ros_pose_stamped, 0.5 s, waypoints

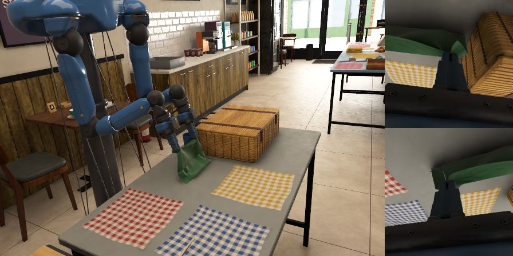R 437 -61 938, 34 0 -94, 1 100 0, 2. L 439 103 930, 34 0 -94, 0 100 0, 2. Base. Camera 1115 -1030 1451, -49 80 -34, 87 49 -7
right_pose: {position: {x: 0.4375, y: -0.0614, z: 0.9379}, orientation: {x: 0.003, y: 0.985, z: 0.001, w: 0.174}}
right_gripper: {position: 0.0018}
left_pose: {position: {x: 0.4389, y: 0.1030, z: 0.9300}, orientation: {x: 0.002, y: 0.985, z: 0.000, w: 0.174}}
left_gripper: {position: 0.0018}
base: {forward: 0.0000, left: 0.0000, turn_left: 0.000}

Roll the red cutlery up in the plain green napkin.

right_pose: {position: {x: 0.4460, y: -0.0620, z: 0.9418}, orientation: {x: 0.003, y: 0.987, z: 0.001, w: 0.162}}
right_gripper: {position: 0.0000}
left_pose: {position: {x: 0.4454, y: 0.1033, z: 0.9349}, orientation: {x: 0.002, y: 0.987, z: 0.001, w: 0.162}}
left_gripper: {position: 0.0000}
